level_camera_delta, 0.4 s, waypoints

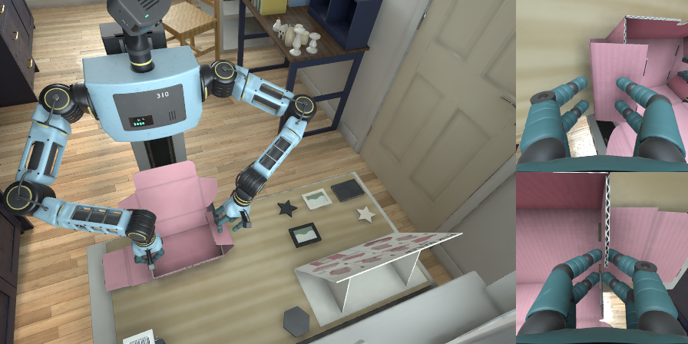R -271 995 452, -9 99 8, -92 -5 -39, 0, tips 19 -6 132, 19 10 132, -19 6 132, -19 -11 131. L -31 952 549, -33 94 -12, -88 -35 -33, 37, tips 19 26 131, 19 -27 131, -19 -27 131, -19 27 131. Base. Camera 1051, 6 77 63, 100 -8 0

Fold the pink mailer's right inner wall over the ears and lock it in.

R501521500491500497499t500515493i500477488m500479488r500520489 L523509503480498554473t500493500i500508499m500508499r500491499 B500500500
